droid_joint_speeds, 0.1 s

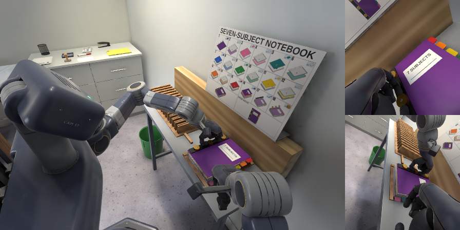R joints 53 84 -43 113 104 -98 0, 369 -147 115, 0 0 -100, 46 89 0, 19, tips 17 24 106, 17 70 108, 6 44 74, -10 41 66, -21 39 60. L joints 32 97 -77 99 67 -83 61, 524 73 43, 0 0 -100, -99 12 0, 10, tips 17 -28 106, 18 -63 107, 6 -43 71, -10 -40 64, -21 -39 58. Torso joints 341. Base. Camera 133 -320 594, 37 71 -60, 88 -47 -1

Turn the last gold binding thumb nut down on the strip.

[0.00, 0.00, 0.00, 0.00, 0.00, 0.00, 0.00, 0.81, 0.000, 0.000, 0.000, 0.000, 0.000, 0.000, 0.000, 0.000, 0.000, 0.000, 0.000, 0.000, 0.000, 0.000, 0.000, 0.13, -0.09, 0.08, 0.02, 0.11, 0.21, -0.52, 1.00, 0.010, -0.016, -0.001, 0.011, 0.021, -0.006, 0.000, -0.001, -0.023, 0.000, 0.000, -0.022, 0.005, -0.006, -0.018, 0.000, 0.000, 0.000, 0.00]
